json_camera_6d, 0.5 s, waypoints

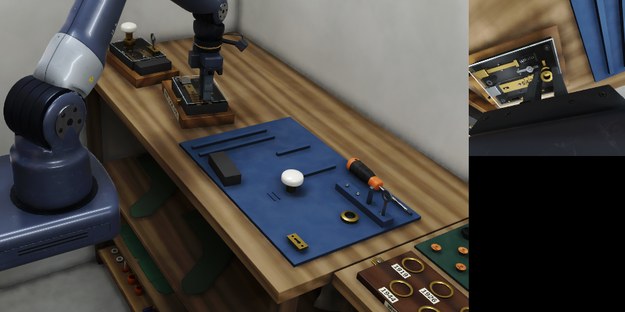R -74 -161 1525, -7 85 52, 32 52 -79, 21. Base. Camera 755, 7 -84 -53
{"arm": {"position": [-0.074, -0.161, 1.525], "rotation": [0.945, -0.109, 0.309, 0.319, 0.519, -0.793], "gripper": 0.021}, "base": [0.000, 0.000, 0.000]}

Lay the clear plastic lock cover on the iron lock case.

{"arm": {"position": [-0.074, -0.158, 1.528], "rotation": [0.946, -0.117, 0.304, 0.319, 0.514, -0.796], "gripper": 0.000}, "base": [0.000, 0.000, 0.000]}
